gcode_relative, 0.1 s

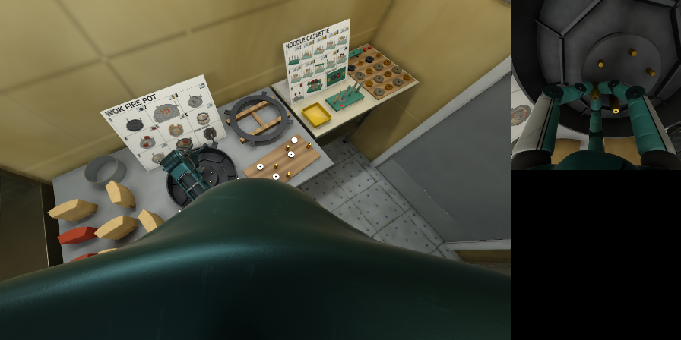R 419 268 57, -1 3 -100, -98 -18 0, 11, tips 0 -14 150, 11 6 150, -12 7 150. Base. Camera 91 0 801, 41 -1 -91, -2 -100 0

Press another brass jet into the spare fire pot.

G91 G1 X0.0 Y0.0 Z0.0 A0.0 B0.0 C0.0 S19.6
